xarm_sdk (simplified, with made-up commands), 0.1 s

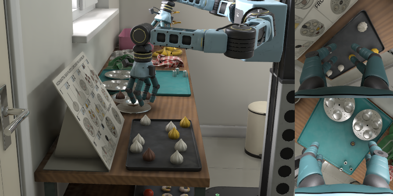R 458 -313 221, 28 19 -94, 57 -82 0, 112, tips 19 -66 131, 19 66 131, -19 66 131, -19 -66 131. L 485 418 132, 0 -1 -100, -63 -78 1, 33, tips 19 24 131, 19 -25 131, -19 -25 131, -19 25 131. Base. Camera 407 1781 564, 4 -95 -30, -100 -5 1
right.set_servo_cartesian([457.6, -313.3, 220.7, 179.8, -19.9, 35.0])
right.set_gripper_position(850)
right.move_thumb(18.7, -66.4, 131.1)
right.move_index(18.6, 66.0, 131.5)
right.move_middle(-18.6, 66.0, 131.2)
right.move_ring(-18.6, -65.7, 131.2)
left.set_servo_cartesian([485.4, 418.2, 131.7, 179.4, -0.3, -39.1])
left.set_gripper_position(250)
left.move_thumb(19.0, 24.4, 130.6)
left.move_index(18.6, -24.6, 130.8)
left.move_middle(-18.6, -25.0, 131.1)
left.move_ring(-18.6, 25.2, 130.8)
base.move(0.0, 0.0, 0.0)

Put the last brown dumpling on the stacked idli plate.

right.move_thumb(18.6, -67.2, 131.1)
right.move_index(18.6, 66.2, 131.5)
right.move_middle(-18.6, 65.6, 131.3)
right.move_ring(-18.6, -65.8, 131.1)
left.set_servo_cartesian([474.5, 490.1, 115.5, 179.5, 0.0, -36.2])
left.set_gripper_position(251)
left.move_thumb(19.0, 24.5, 130.5)
left.move_index(18.6, -24.7, 130.8)
left.move_middle(-18.6, -25.0, 131.0)
left.move_ring(-18.6, 25.3, 130.7)
base.move(0.0, 0.1, 0.0)
